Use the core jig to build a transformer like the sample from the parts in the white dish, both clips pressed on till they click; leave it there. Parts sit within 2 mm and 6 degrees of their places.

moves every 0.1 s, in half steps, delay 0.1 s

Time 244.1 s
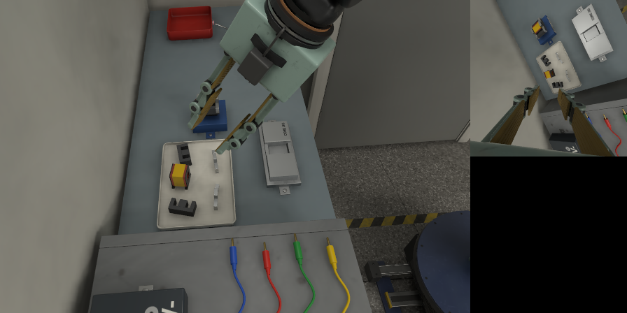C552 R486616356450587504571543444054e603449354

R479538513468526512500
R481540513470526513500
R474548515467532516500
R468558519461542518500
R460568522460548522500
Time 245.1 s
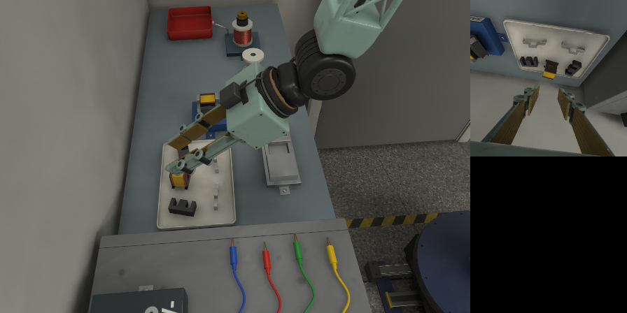C552 R467645366422563502501503400054e575478364

R489530504497518512500
R496520498499510506500
R500512500
hold
R501502498
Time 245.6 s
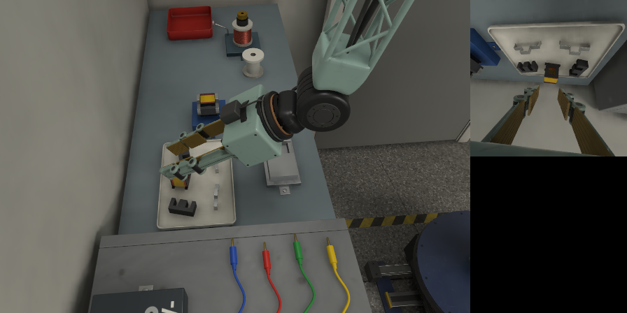C552 R464650367419557509489500401054e568489360

hold
hold
hold
R505514498
R508528497
R505542498
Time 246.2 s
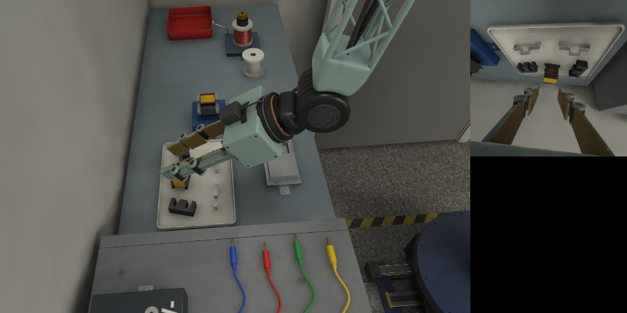C552 R465651367419558509489500401054e567489359

R501544498
R498534499
R500518500
R502506501
hold
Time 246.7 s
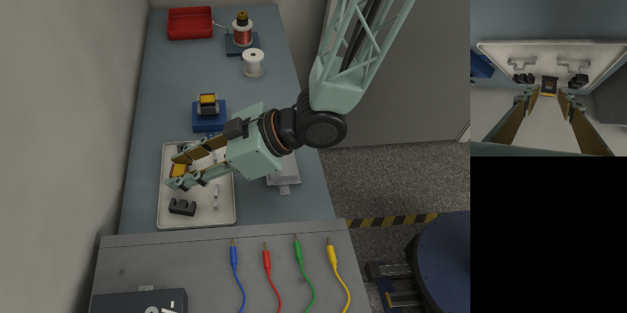C552 R465660367419558509489500401054e563497359

R500500500
R500500500500500500475
R500502500
hold
hold
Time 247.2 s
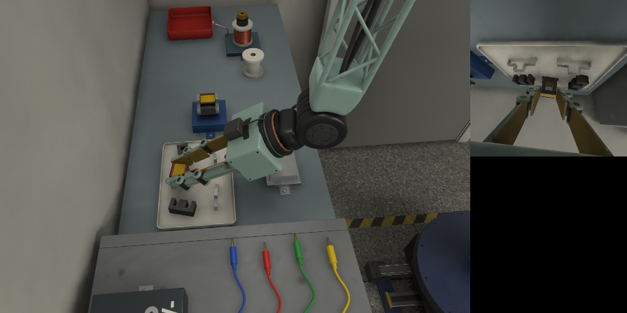C552 R465661367419558509489500401036e563498359

hold
hold
R500500500500500500492
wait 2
R502486501500498500500
R507472503500494500500
R522460510500480500500
R536456513500466500500
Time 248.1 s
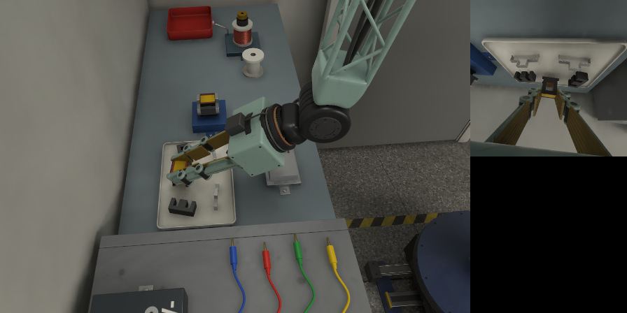C552 R467656367418557505495501400036e565493363

R544464519498458499500
R547476518496454498500
R547484518496454500500
R550488520496454500500
R550492520496452498500
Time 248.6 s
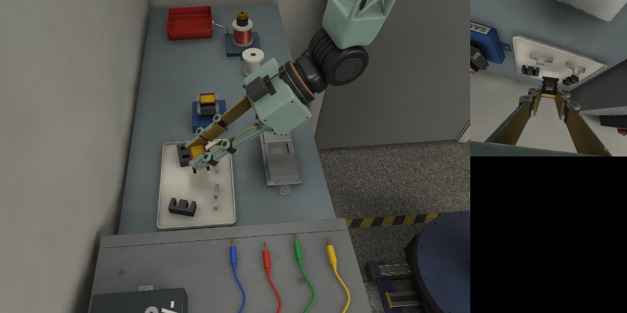C552 R478649371421557477529501404036e572486383

R550496520498452499500
R550496520498452499500
R550498520498454499500
R549500522496454498500
R552502521498454499500
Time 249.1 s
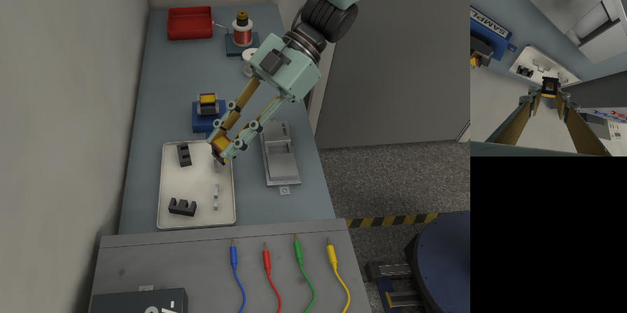C552 R491648376438558447565501424036e578486406

R554504522498452499500
R556506522498450499500
R559508526498446499500
R565510526498442499500
R565512526500442500500
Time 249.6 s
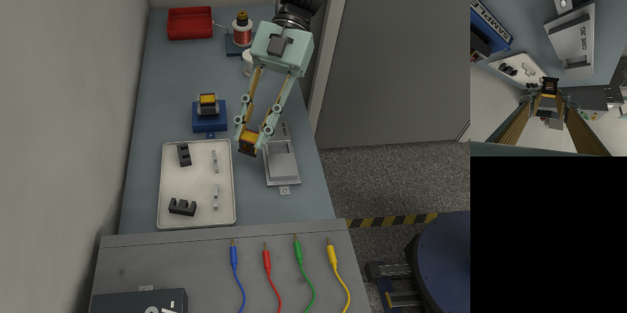C552 R508649383472557423594501466036e580495424

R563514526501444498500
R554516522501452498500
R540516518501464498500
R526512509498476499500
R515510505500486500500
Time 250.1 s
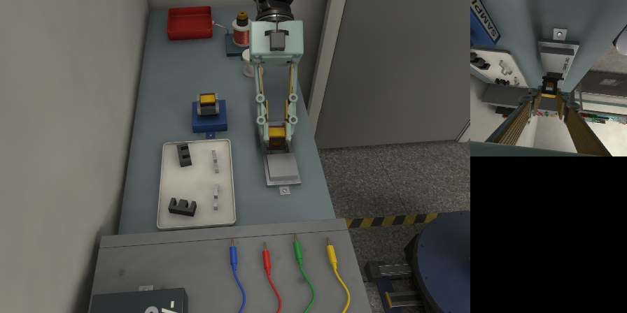C552 R521652388503557418600500504036e576505427

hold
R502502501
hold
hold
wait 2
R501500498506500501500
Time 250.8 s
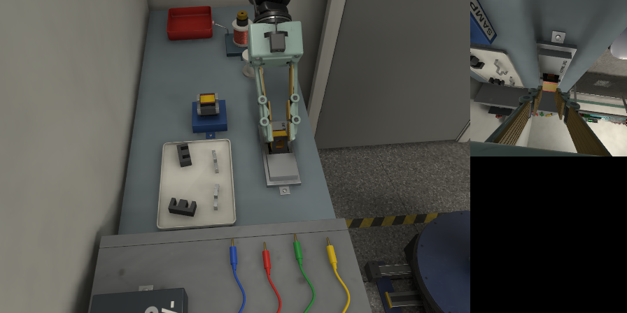C552 R522653388505558418600500506036e575506427

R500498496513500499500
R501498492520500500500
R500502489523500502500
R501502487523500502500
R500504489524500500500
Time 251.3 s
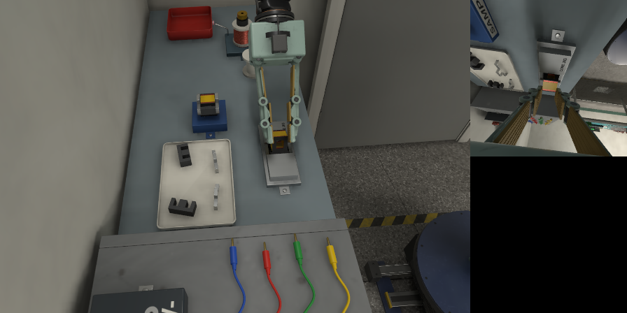C552 R522653386504568427600501505036e577495419

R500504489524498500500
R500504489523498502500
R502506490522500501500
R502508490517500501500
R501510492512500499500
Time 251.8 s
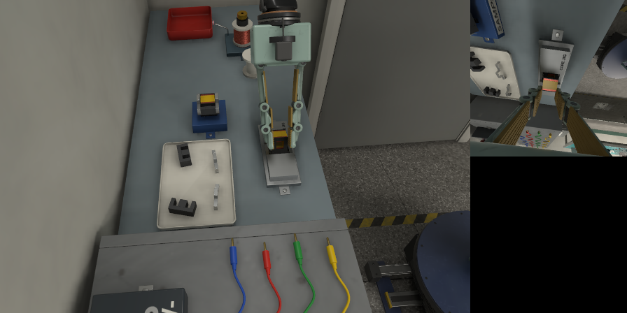C552 R522654384503583444600501505036e580484407

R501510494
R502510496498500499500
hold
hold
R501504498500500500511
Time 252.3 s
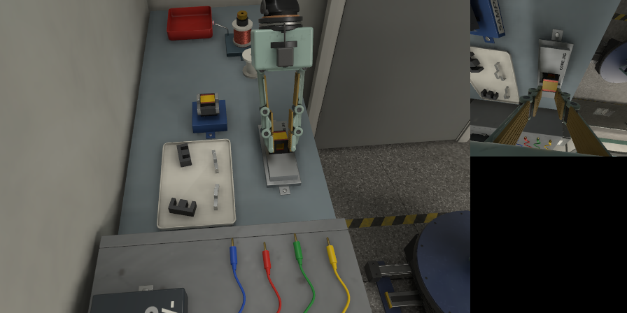C552 R522655383503585447600501506036e579484406

hold
R500502500498500499500
hold
hold
hold
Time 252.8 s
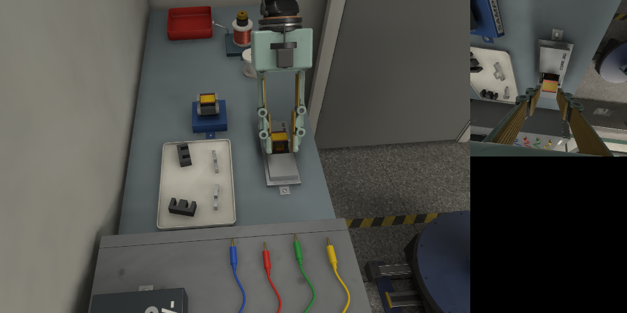C552 R522656383503585447600500506047e579484406

R500500500500500500482
hold
hold
hold
hold
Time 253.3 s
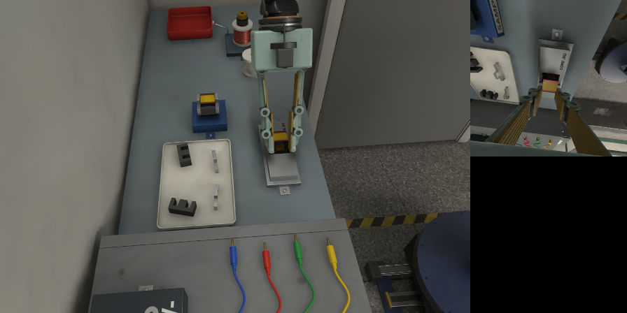C552 R522656383503585447600500506036e579484406

R500500500500500500492
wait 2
R501500498504500500500
R500500496511500500500
R501498492515500500500
R501498492515498500500
R501500494513498501500
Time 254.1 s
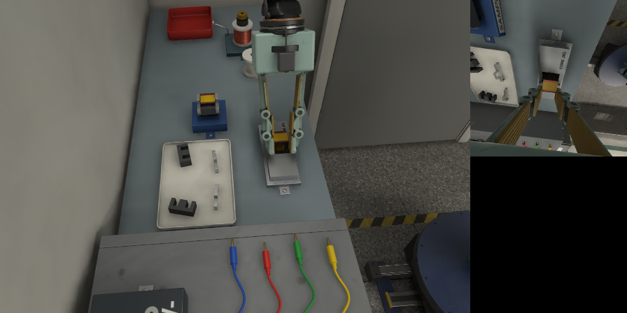C552 R522656382503589455600500506036e580480400

R500500496509500500500
R499500497504500500500
hold
hold
hold
